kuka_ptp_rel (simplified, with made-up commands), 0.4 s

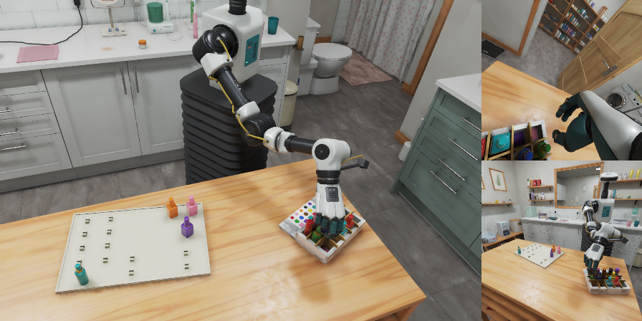R joints 50 11 60 -20 -81 42, 644 -409 136, 3 -3 -100, 63 -77 4, 23, tips 14 28 124, 23 65 126, 6 65 125, -10 40 66, -22 39 59. Torso joints 386. Base. Camera 782 -1109 923, -42 64 -64, 81 58 6

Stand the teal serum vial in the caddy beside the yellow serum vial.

PTP_REL {A1 -0.23, A2 0.14, A3 0.58, A4 0.22, A5 -0.27, A6 -0.10}
SET_base({forward -13.8, left -37.5, turn_left -5.95})
